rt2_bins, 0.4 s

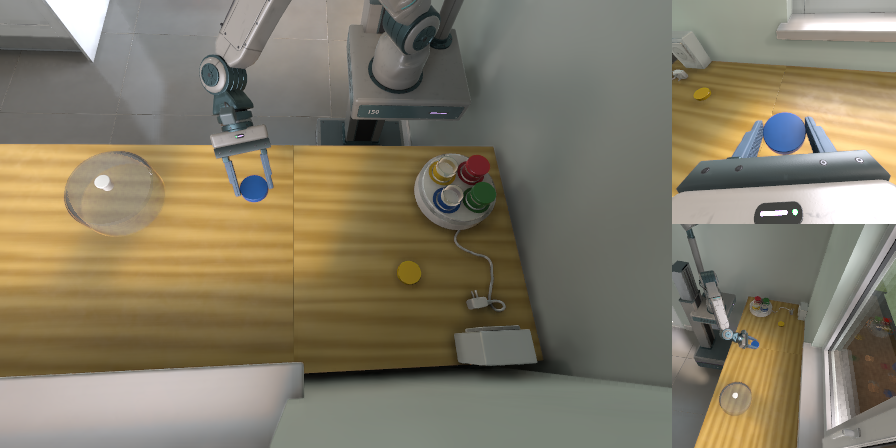R 492 -381 170, 79 20 -57, 25 -97 0, 59. Camera 816 -267 827, -34 9 -94, 4 100 8

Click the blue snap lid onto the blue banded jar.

0 126 203 146 128 129 177 141
